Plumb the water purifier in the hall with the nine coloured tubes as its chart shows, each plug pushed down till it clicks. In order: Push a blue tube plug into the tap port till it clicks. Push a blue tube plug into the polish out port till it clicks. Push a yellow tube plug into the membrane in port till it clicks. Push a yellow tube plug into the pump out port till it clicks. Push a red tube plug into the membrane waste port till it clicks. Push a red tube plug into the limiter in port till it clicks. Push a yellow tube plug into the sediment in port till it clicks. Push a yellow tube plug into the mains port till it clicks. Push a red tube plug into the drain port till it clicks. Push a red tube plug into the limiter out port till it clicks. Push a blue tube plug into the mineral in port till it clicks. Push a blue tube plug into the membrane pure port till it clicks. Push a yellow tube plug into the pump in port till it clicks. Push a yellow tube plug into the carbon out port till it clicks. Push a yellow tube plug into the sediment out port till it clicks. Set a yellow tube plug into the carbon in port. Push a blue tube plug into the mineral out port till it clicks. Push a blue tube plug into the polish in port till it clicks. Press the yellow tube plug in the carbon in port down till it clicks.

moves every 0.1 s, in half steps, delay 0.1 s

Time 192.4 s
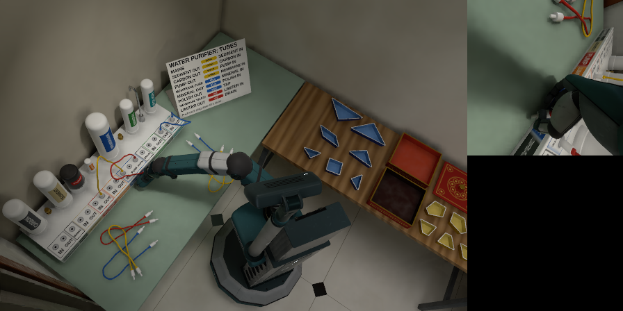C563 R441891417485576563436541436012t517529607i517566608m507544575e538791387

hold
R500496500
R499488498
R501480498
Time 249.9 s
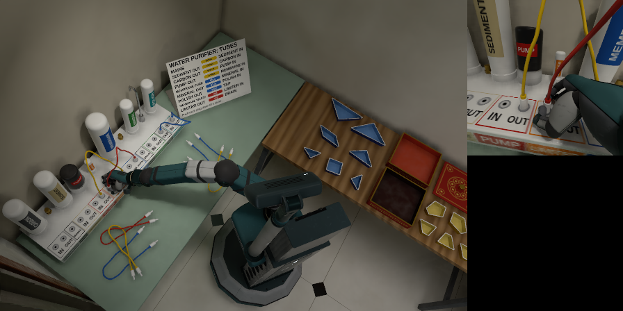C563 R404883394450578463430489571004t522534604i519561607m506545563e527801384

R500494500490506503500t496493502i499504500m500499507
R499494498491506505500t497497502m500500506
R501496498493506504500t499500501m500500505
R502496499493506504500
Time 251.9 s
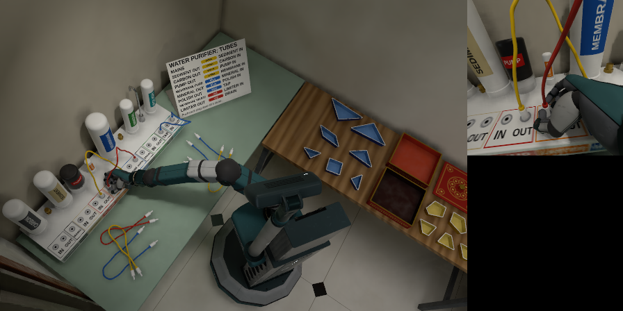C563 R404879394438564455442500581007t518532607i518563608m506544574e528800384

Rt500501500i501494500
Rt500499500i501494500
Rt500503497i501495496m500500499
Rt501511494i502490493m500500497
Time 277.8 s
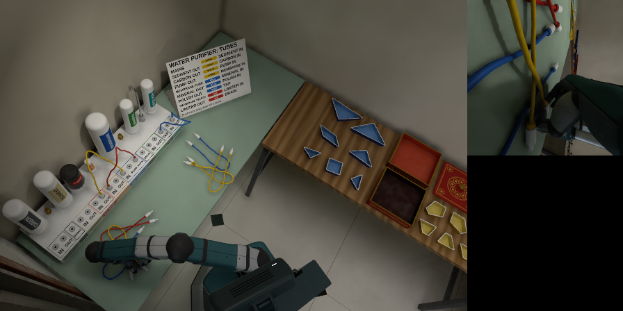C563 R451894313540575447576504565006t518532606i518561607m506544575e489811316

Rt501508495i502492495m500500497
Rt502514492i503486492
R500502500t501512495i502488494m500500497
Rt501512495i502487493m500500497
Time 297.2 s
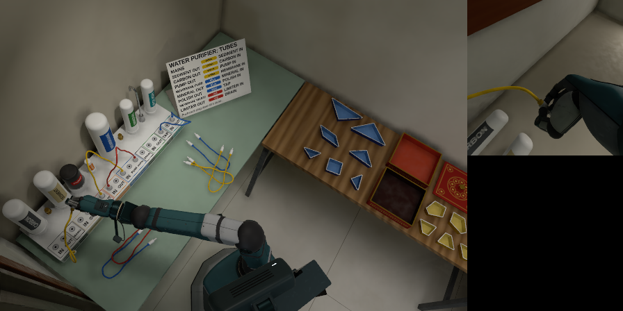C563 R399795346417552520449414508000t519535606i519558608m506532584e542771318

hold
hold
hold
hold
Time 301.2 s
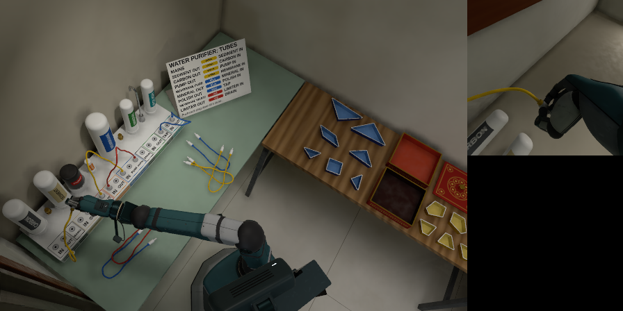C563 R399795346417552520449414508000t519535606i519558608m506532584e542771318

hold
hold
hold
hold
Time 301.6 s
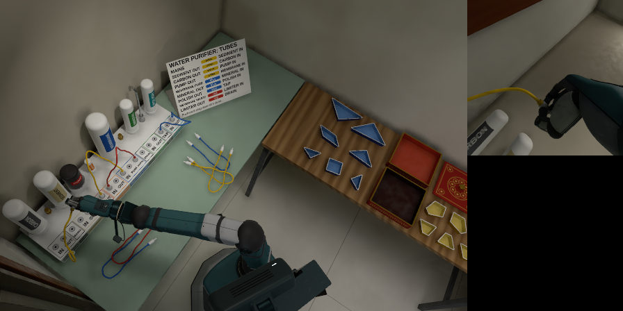C563 R399795346417552520449414508000t519535606i519558608m506532584e542771318

hold
hold
hold
hold
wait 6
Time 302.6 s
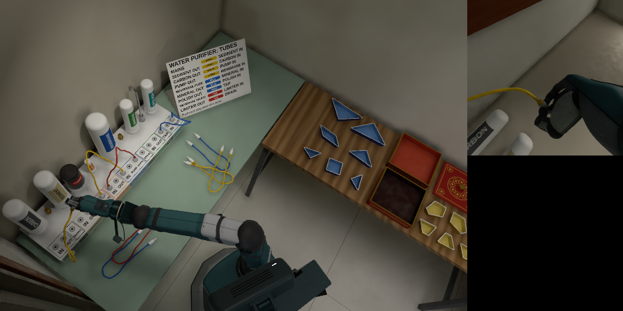C563 R399795346417552520449414508000t519535606i519558608m506532584e542771318

R501538502489500505500
R499574504478498510500
R497590505474498512500
R498586507472498510500
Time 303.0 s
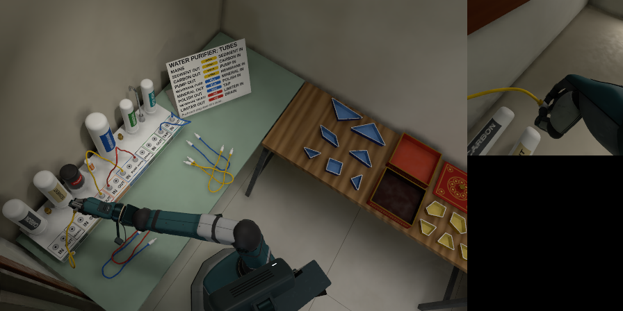C563 R399804346414549515453413517000t519535606i519558608m506532584e540772319

R498580507469498509500
R496576507467498507500
R494572508466498506500
R494568508464498504500
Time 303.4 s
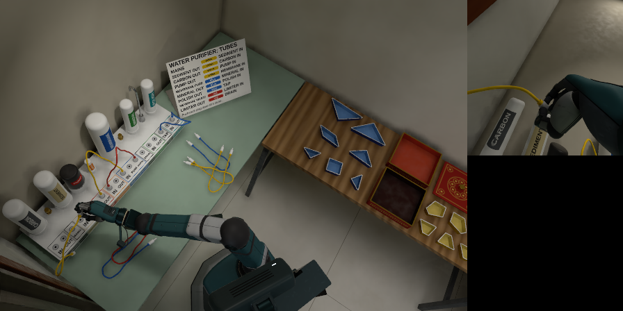C563 R398821347411546502458417536000t519535606i519558608m506532584e532775321

R493564510463498502500
R493560510463498502500
R491560511463498500500
R488560510460500499500
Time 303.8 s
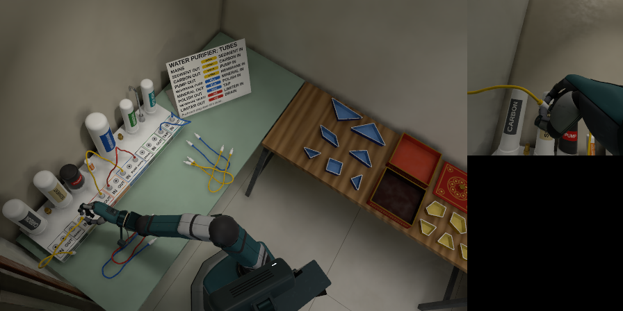C563 R396836348410542487459431559000t519535606i519558608m506532584e522780324

R488558510462500498500
R486558510464500498500
R483556513463502496500
R479554514462502492500
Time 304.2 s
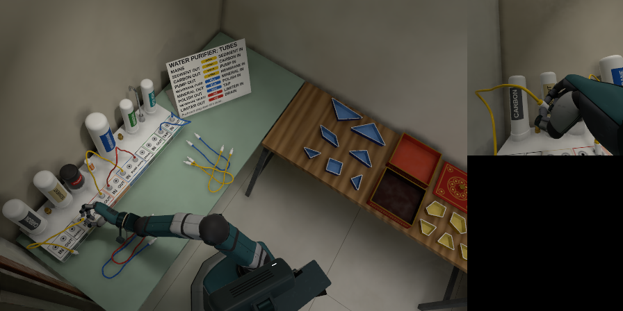C563 R393849350411539476458450576000t519535606i519558608m506532584e514785326

R477552515464504490500
R475550515466504489500
R473552516465506487500
R471552517465506487500
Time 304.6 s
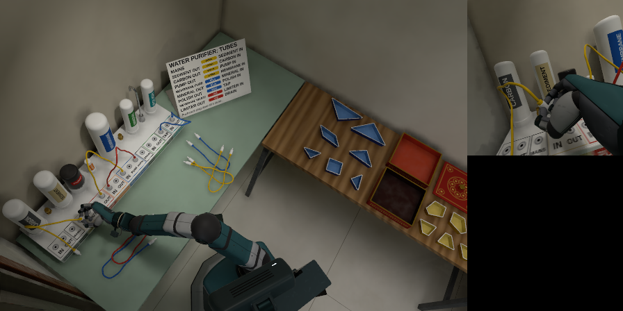C563 R388859352413538468457472586000t519535606i519558608m506532584e510788328

R471550521467508487500
R471548523469508488500
R475546522479508492500
R480546518490504495500
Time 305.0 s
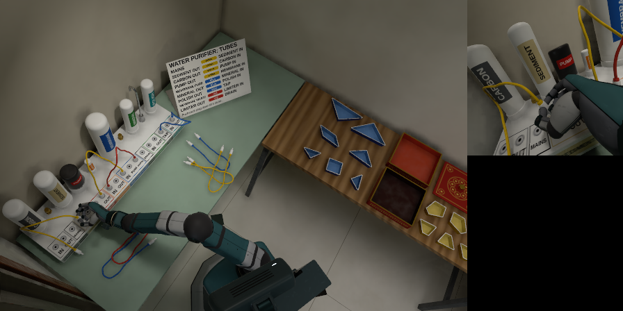C563 R382869356414537464460497592000t519535606i519558608m506532584e504794330

R489530512
hold
R501498502
hold
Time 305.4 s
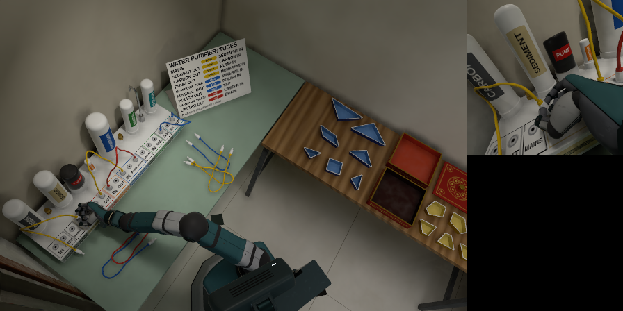C563 R380874357415538464461500592000t519535606i519558608m506532584e500799332

hold
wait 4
R496506499
R491514496
R491512496
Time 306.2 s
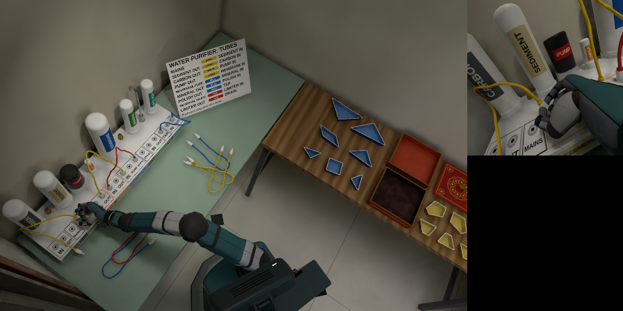C563 R379875357415538464461500592000t519535606i519558608m506532584e500799332

hold
hold
hold
hold
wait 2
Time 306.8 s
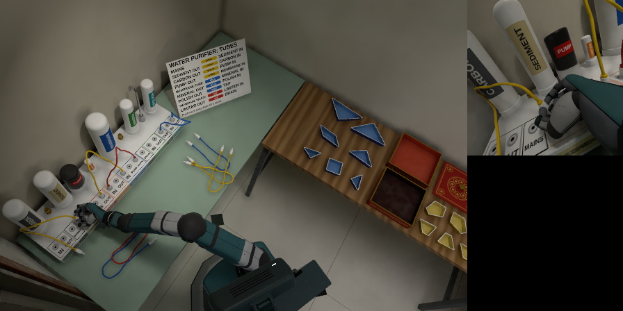C563 R378876357415538464461500592000t519535606i519558608m506532584e498801332

R500502500
R499504498500500500500
R499504498
R500504500
R502506499
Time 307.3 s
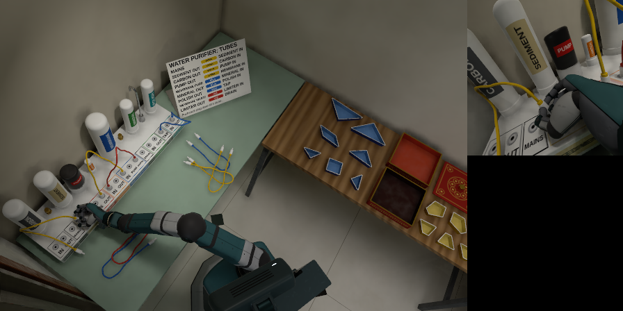C563 R378877357415538464461500592000t519535606i519558608m506532584e498801332

hold
R504504499
R504504501
R502506501
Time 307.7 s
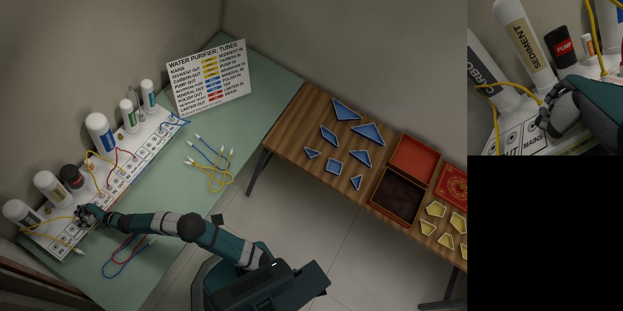C563 R378878357415538464461500592000t518535606i519558608m506532584e498801332

R502508501
hold
hold
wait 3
R504508501502500491500
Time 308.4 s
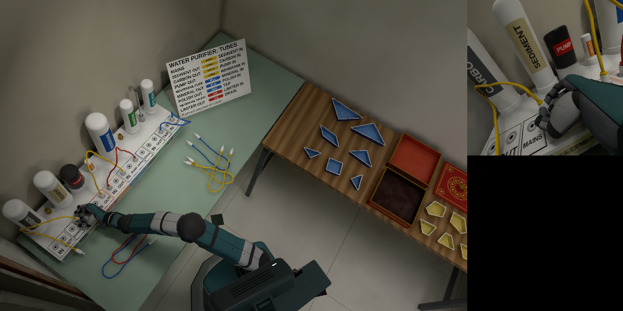C563 R378878357415537464461500592000t519535606i519558608m506532584e498802332

R507508502503498482500
R509506502507496479500
R509506504509496481500
R511506503509494481500
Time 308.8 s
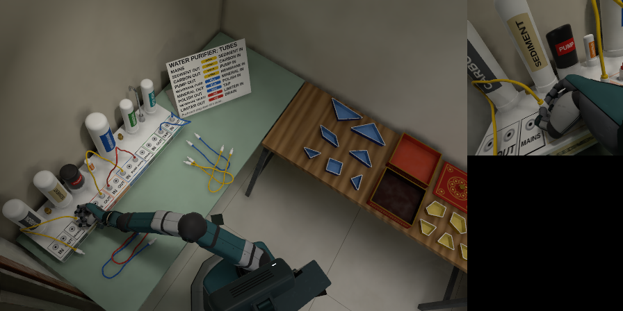C563 R379878357419546463459500591000t519535606i519559608m506532585e499800332

R512508505511494480500
R512508505511492480500
R512506507511494480500
R509502504507496488500
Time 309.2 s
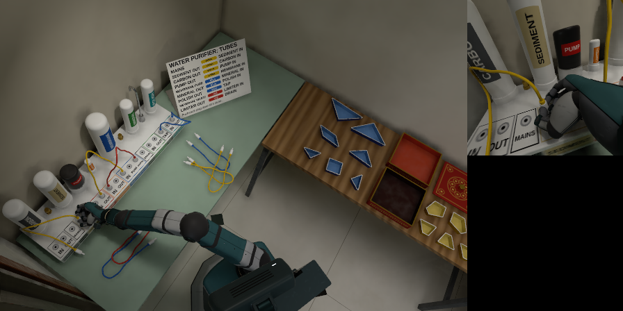C563 R380879357428559464455499589000t519535606i519559609m506532585e501798332

hold
hold
hold
hold
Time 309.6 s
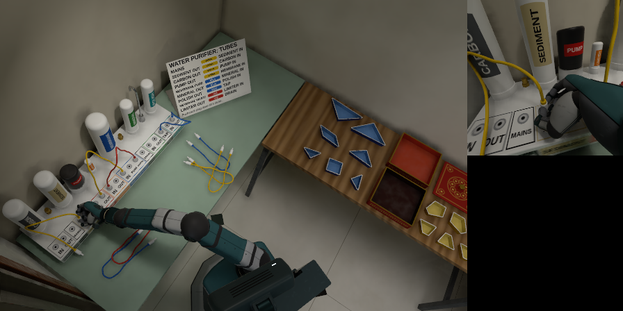C563 R381880358432564464453498588000t519535606i519559609m506532585e501798332

hold
R504510499505498503500t499506497i501493496m500511489
R503516497509496504500t500512494i502487492m500510488
R503522497507496502500t500517490i503482488m500507489
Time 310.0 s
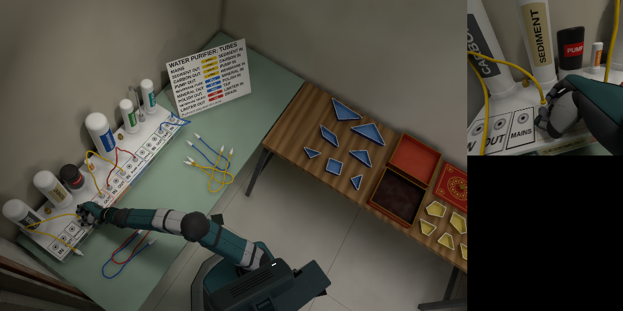C563 R381880358431563465452495588000t519535606i519560609m506538578e501798332

R503526497m500500496
R504524499i504482489m500500497
R504522499t500517491m500500497
hold
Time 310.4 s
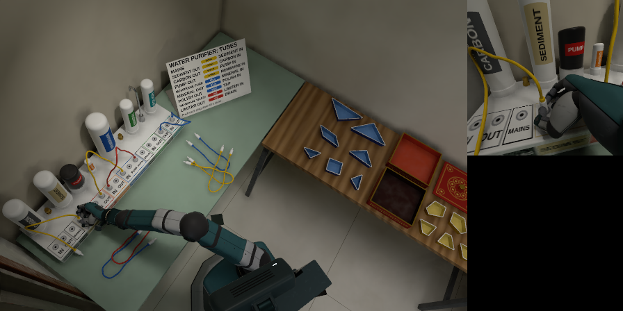C563 R381881358430563466451493587001t520535606i519560609m506541571e500799332

Rm500500497
hold
Rm500500497
hold
hold
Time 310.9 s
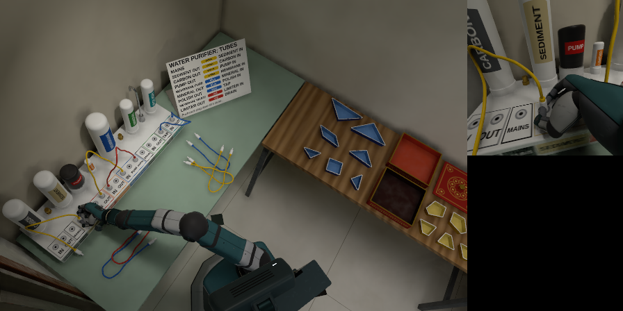C563 R381882358431563466451493587001t520535606i518560609m506541566e500799332

Rm500501499
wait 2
R503504497t499517490m500501499
R504496499
R504494499
Rm500501499
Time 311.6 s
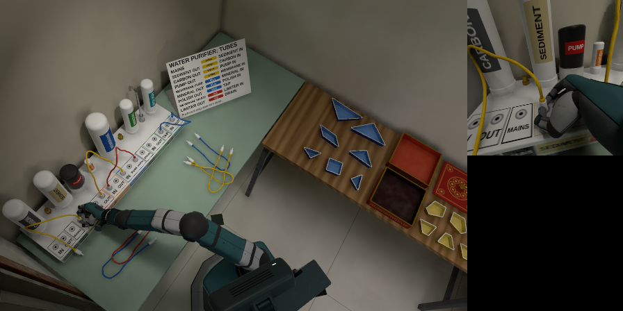C563 R381882358431564466451493587001t520535607i518560609m506543564e500799332

hold
hold
Ri504481488m500501499
hold
hold
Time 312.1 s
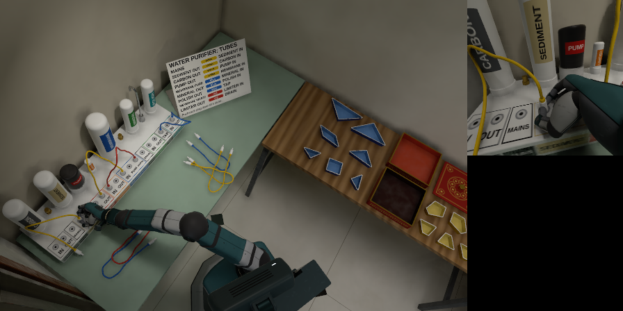C563 R381882358431564466451494587002t519535607i518560609m506544563e500799332

Rt500509495i502490494
Rt501500500i499500500
Rt500498500i499502500m500499501
Rt500495502i499504500
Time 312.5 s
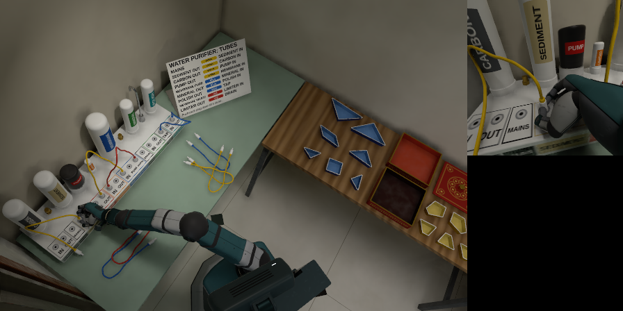C563 R381882358431564466451494587003t519535607i518561610m506545563e500799332

Rt499490501i499509499m500499503
R500498500t499492501i500508498m500500506
Ri500504498m500500506
Rt499499498i500500499m500500506
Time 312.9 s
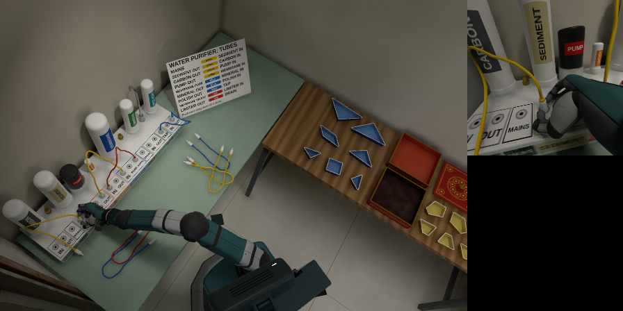C563 R381882358431564466451493587015t518526608i517569608m506543567e500798332

R505496503500500500500m500500505
R512490507500502500500t499500499i500499500m500500504
R517484510
R519482509500502500500
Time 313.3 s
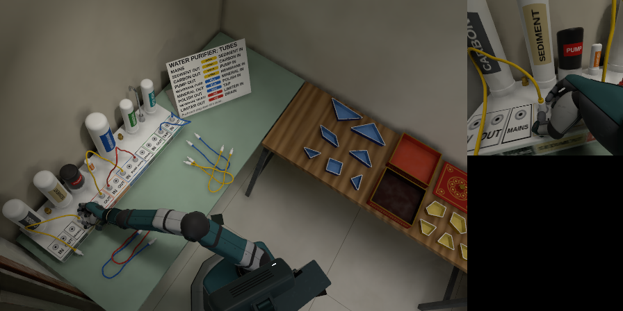C563 R382881358431564466451493587015t518526606i517569608m506543573e501797332

R521480508500502500500m500500501
R521478508500502500500
R527474507500502500500
R534468503500502500500
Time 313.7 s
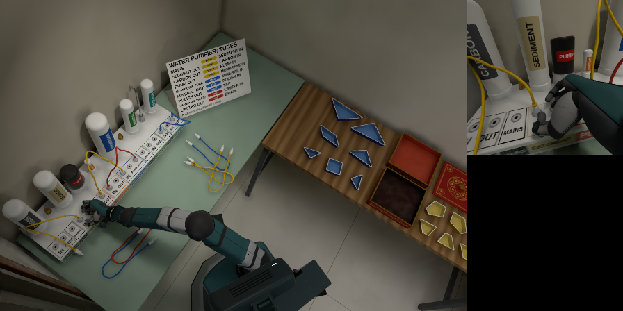C563 R387876360430564467453493588015t517526607i517568608m506543574e505793332

R548466493
R560474477
R570482461499498498500
R579484448499496498500
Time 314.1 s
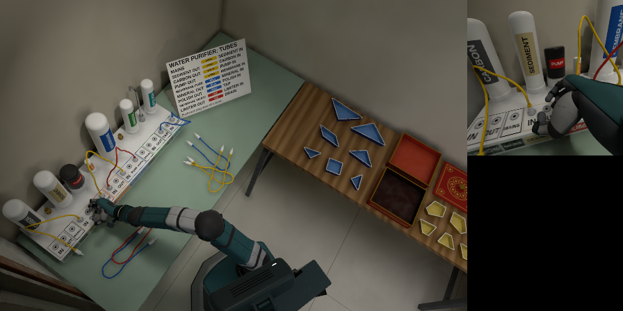C563 R397870358430564468454493588015t517526607i517568608m506543574e514786329

R567486450498496499500
R536488460495496497500
R504490472489500491500
R488490479480504483500
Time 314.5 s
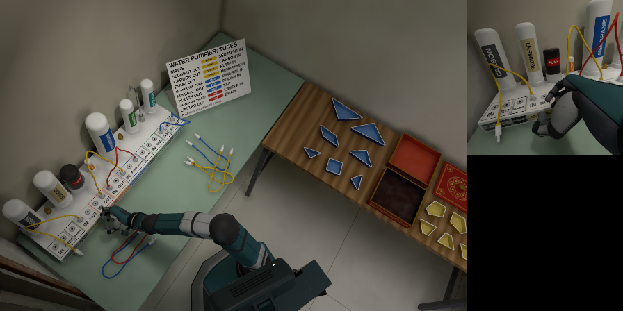C563 R410867349431564466452495587015t517526607i517568608m506543574e524779325

R482492482473510479500
R483494484470512475500
R484496486472514475500
R485496485474514476500
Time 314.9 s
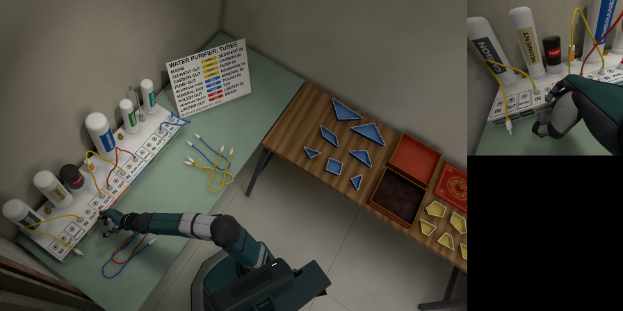C563 R406865345439566457459521589015t517526607i517568608m506543574e524779323

R485498484477514477500
R487500483479514477500
R487500483481514476500
R486498481481514476500
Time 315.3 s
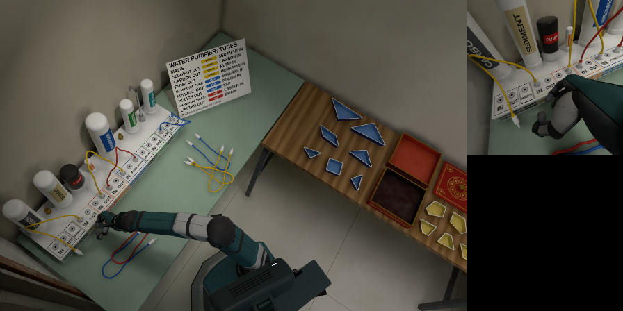C563 R404865341445568452472540588015t517526607i517568608m506543574e521780323

R486498481483516476500
R488498481483516476500
R488500481485518475500
R486500481484518473500
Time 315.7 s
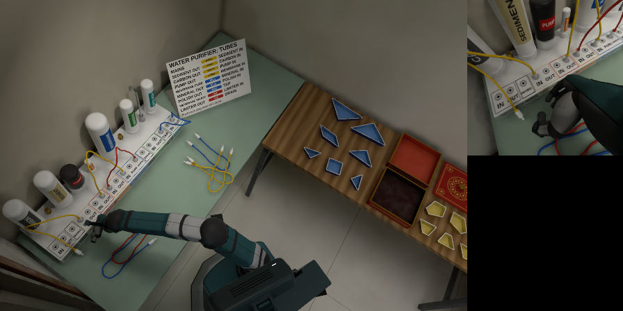C563 R401865337451570449491555583015t517526607i517568608m506543574e515784323

R482502482486518473500
R482504482488518474500
R481514485491518476500
R477528486490520474500
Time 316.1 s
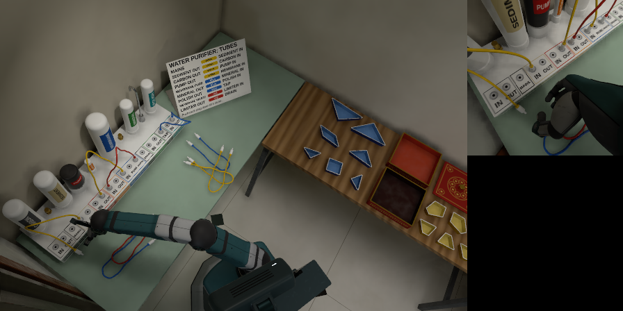C563 R398866333459574448516563576015t517526607i517568608m506543574e503794323

R472542489492520473500
R470550490495520474500
R477540494497516482500
R489520497498508492500
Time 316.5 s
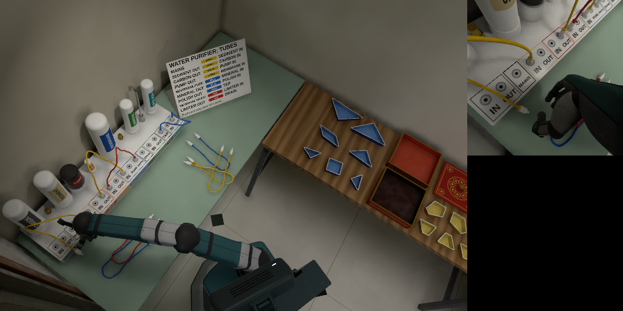C563 R393874331465578449537562569015t517526607i517568608m506543574e492807324

R498502499499502498500
hold
hold
hold
